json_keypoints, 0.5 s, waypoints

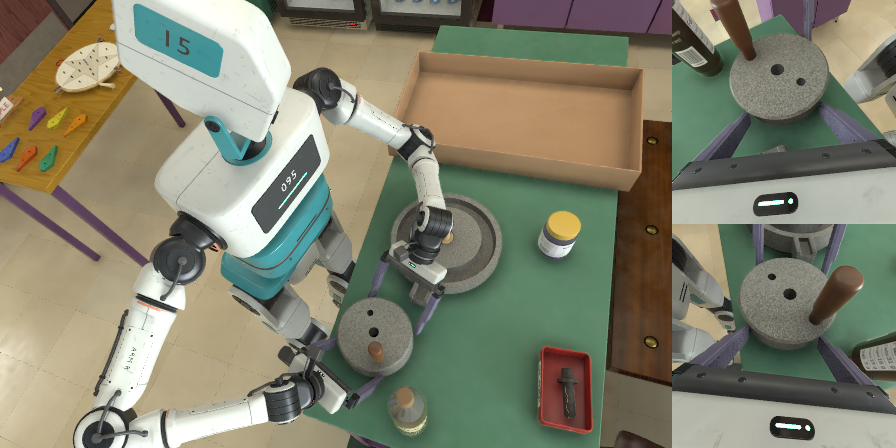R 353 -181 34, 9 61 -78, 99 -15 0, 128. L 376 -30 33, -10 -62 -78, -99 15 0, 128. Base. Camera 621 -327 1083, -41 35 -84, 83 54 -18
{"right": {"points": [342.0, -254.3, 128.4, 280.2, -169.2, 34.5, 426.4, -192.1, 34.2]}, "left": {"points": [387.5, 44.4, 126.5, 302.5, -18.3, 33.1, 448.8, -40.8, 32.4]}, "base": [0.0, 0.0, 0.000]}

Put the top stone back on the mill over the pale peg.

{"right": {"points": [344.0, -242.7, 141.6, 284.3, -153.0, 50.7, 430.3, -177.1, 51.4]}, "left": {"points": [384.1, 31.5, 142.2, 298.4, -35.7, 52.8, 444.5, -59.6, 53.1]}, "base": [0.1, -0.1, 0.000]}
